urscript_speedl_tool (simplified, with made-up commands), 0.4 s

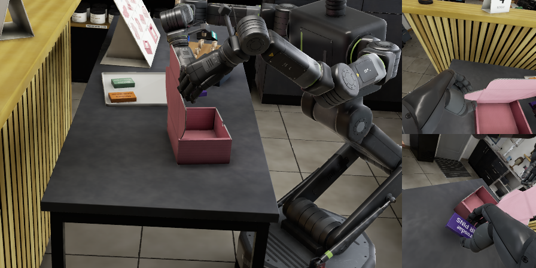R 16 714 1790, 0 100 0, 46 0 -89, 36, tips 16 20 125, 21 71 126, 4 71 125, -13 71 122, -27 68 109. L 26 570 1462, -12 80 59, 88 -18 43, 26, tips 15 -26 124, 21 -67 125, 4 -68 125, -12 -68 122, -27 -71 110. Base. Camera 1614, 3 43 90, 100 -7 0

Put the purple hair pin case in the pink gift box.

right: speedl(in_tool([-0.043, 0.220, -0.033, 0.00, 0.00, 0.46]), a=5)
right: rq_move(198)
right: set_thumb([0.000, 0.000, 0.000])
right: set_index([0.000, 0.000, 0.000])
right: set_middle([0.000, 0.000, 0.000])
right: set_ring([0.000, 0.000, 0.000])
right: set_little([0.000, 0.000, 0.000])
left: speedl(in_tool([-0.001, 0.001, -0.001, 0.00, 0.00, 0.00]), a=5)
left: rq_move(185)
left: set_thumb([0.000, 0.000, 0.000])
left: set_index([0.000, 0.000, 0.000])
left: set_middle([0.000, 0.000, 0.000])
left: set_ring([0.000, 0.000, 0.000])
left: set_little([0.000, 0.000, 0.000])
set_base([0.000, 0.000, 0.000])
